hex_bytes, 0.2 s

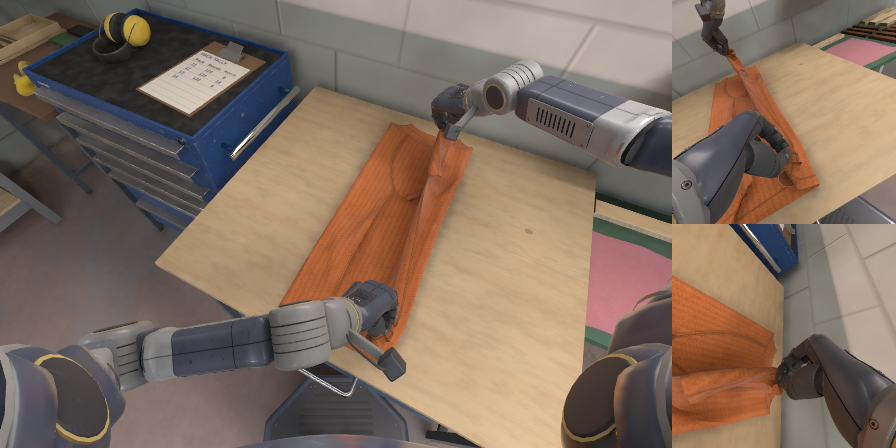R 265 497 592, 27 93 25, -60 -4 80, 0, tips 18 49 121, 18 62 127, 4 53 124, -12 50 122, -27 51 110. L 90 561 143, 29 94 -16, -53 2 -85, 0, tips 16 -46 121, 16 -60 126, 4 -57 125, -13 -52 122, -28 -53 109. Base. Head 0 57. Camera 776, 0 84 54, 100 0 0

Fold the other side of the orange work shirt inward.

7276CC7938287EB89BFFF8008008008008008008008008008008008008008008008D47D87FA8167997EEFFF800800800800800800800800800800800800800800800800800800800800
